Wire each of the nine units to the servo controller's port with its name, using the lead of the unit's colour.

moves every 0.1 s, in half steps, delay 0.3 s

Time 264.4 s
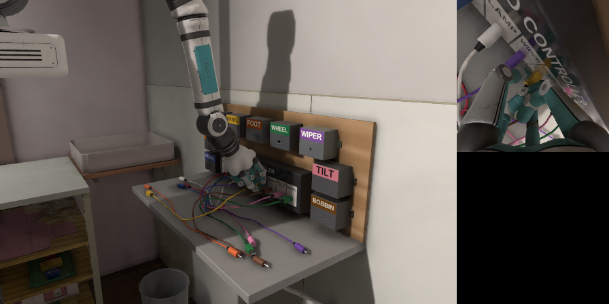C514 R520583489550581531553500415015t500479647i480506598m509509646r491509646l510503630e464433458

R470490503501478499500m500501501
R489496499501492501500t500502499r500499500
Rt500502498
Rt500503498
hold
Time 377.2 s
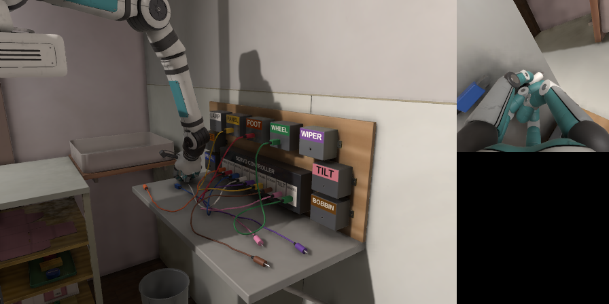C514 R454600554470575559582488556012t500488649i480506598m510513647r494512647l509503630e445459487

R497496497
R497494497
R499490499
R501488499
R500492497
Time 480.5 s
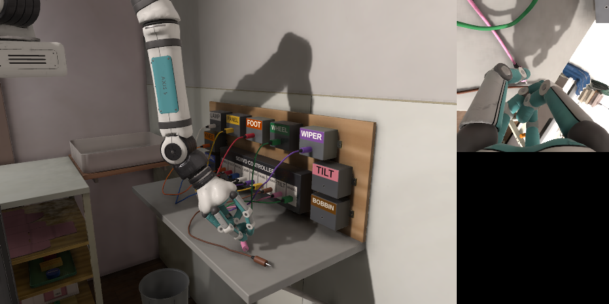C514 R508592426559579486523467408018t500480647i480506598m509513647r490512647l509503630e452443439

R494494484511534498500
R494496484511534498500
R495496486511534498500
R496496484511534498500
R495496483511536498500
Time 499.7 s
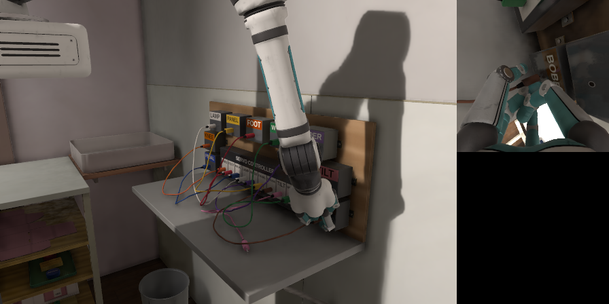C514 R555589438532577555584503446023t500475652i480506598m506509641r486517644l510502628e498445399

R501498504497512500500
R498500504496522501500t500499500
R494500503496528501500
R493502501496530501500m506505503
R492502500496532501500m504506503
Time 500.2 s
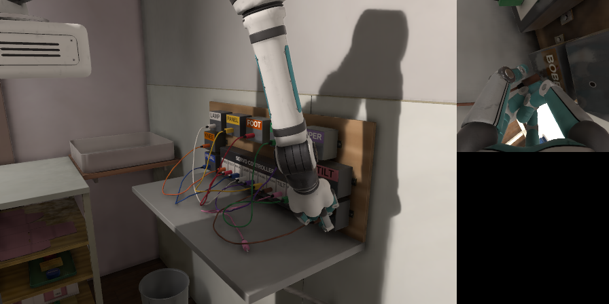C514 R555589438535578552581503441023t500474653i480506598m507509642r486517644l510502628e498445400

R490502498496532501500m501508502
R489502499496530501500t500503499m500508502r500500501
R489502499496528501500t500507496m500503501r502498500
R493502498499518501500m500499500r503498500
Rt500505496m500498500r503498500
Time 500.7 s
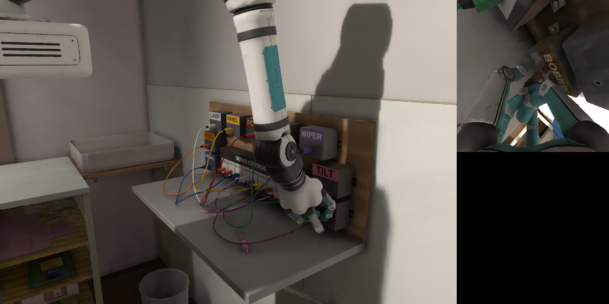C514 R553590438548580536559501419031t500474652i480506598m512518646r486517644l509503629e496442409

Rt500504497m499498500
Rr501499501
Rt500505500m498497500r502497500
Rt500512494m498497500r503495498
Rt500514492m498497500r504495497
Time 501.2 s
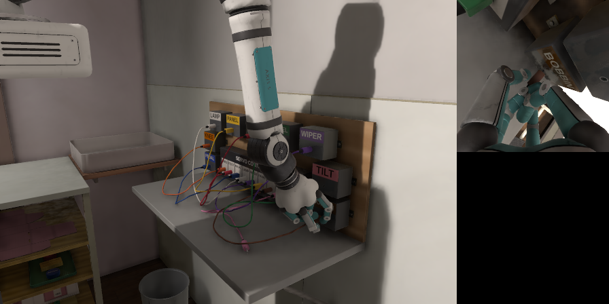C514 R552591437550581531552501415022t500482647i480506598m512517646r489515644l509503630e496441411

Rt500515490m498497500r504495497
Rt500514490m498497500r504494496
Rt500514489m499496500
hold
Rt500512493m500495500
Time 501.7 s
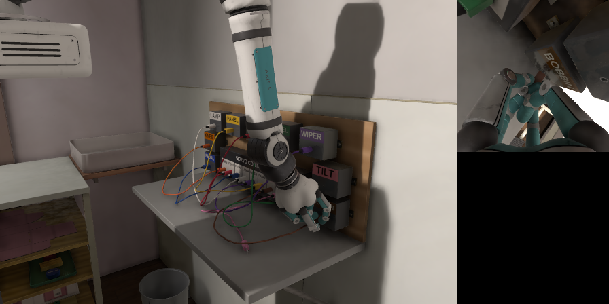C514 R552591438550581531552501415014t500490644i480506598m510515647r491514644l509503630e496442412

Rm501495500l499500502
Rt500512494m501494500l498499503
R499498499m497494497l499500501
hold
hold
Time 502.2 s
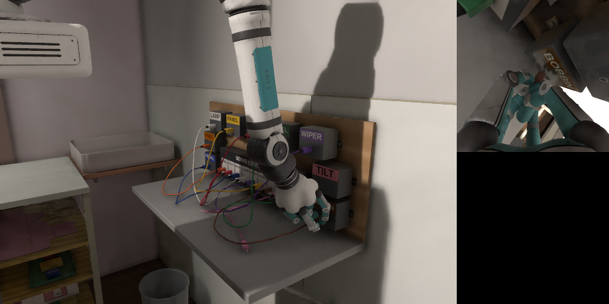C514 R552591438550581531552501415013t500491644i480506598m510515649r491514644l509503630e496441412

R499498501
R500496506
R502496509
R507496510m499492497
R509496510499500499500r506492495
R512496510t500509494m501491498r507492495
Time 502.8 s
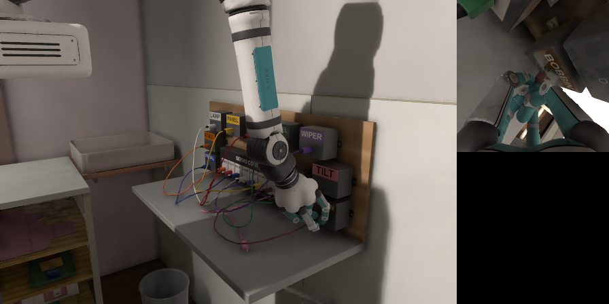C514 R552591438550581531552501414014t500492644i480506598m509516649r490514644l509503630e496441412

R515494511
R518494511
hold
hold
hold
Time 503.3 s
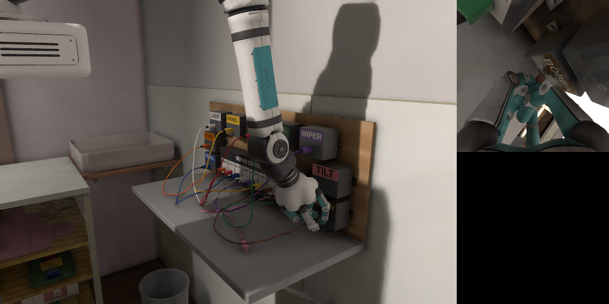C514 R553591439550582530551500414014t500493643i480506598m507518649r487514645l509503630e495441413

R506494503
R499496499
R496496496
R494496497
R494496497
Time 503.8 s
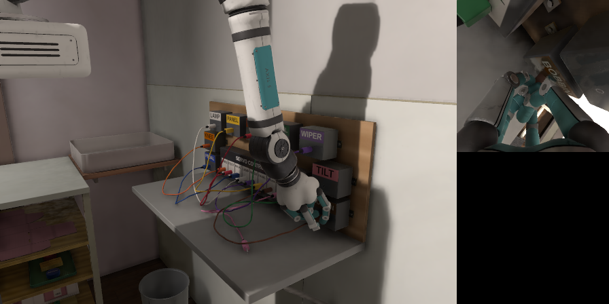C514 R553590440550581530551500414014t500493644i480506598m507518649r487514645l509503630e495441413

hold
hold
Rt500486503m505495498r507494500
Rt500485503m509495498r507495500
Rt500485502m512495498r508496499
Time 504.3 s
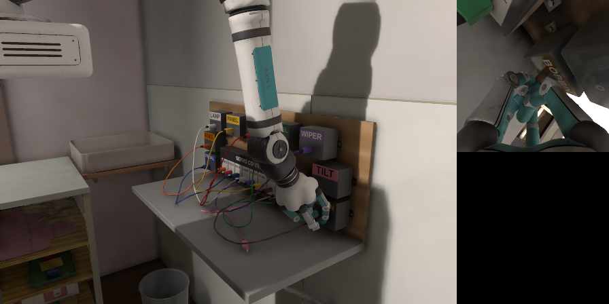C514 R553590439550581530552500414014t500493644i480506598m508518650r488514645l509503630e495441413

Rt500490500m509495497r508496499
Rt500500499m501494496r508495499
Rt500503499m491494495
hold
hold
